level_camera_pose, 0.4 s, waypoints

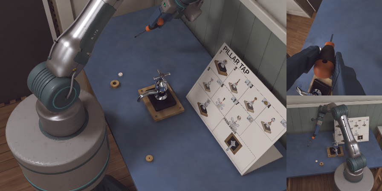R 60 930 1177, -52 84 17, 80 41 44, 32. Base. Camera 2000, -1 77 64, 100 1 0
R515732544448584517580541544032 B500500500

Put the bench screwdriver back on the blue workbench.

R513750567434561544570528566000
